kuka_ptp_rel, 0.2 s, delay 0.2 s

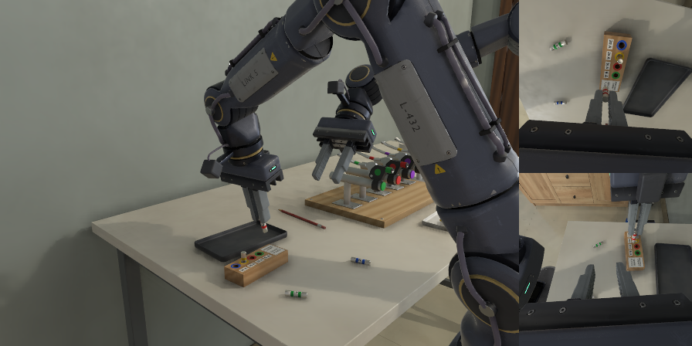R joints -29 43 -2 76 31 66 86, 454 134 180, -24 66 -71, 94 34 0, 32. L joints 4 20 -7 92 -1 62 -83, 484 268 120, 9 -27 -96, 95 30 0, 9. Torso joints 420. Camera -138 646 391, 83 -50 -26, -53 -85 -3

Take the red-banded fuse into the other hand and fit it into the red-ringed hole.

L: PTP_REL {A1 -2.76, A2 3.10, A3 -1.63, A4 -1.05, A5 -5.00, A6 0.10, A7 3.82}
L: GRIP(0.0)
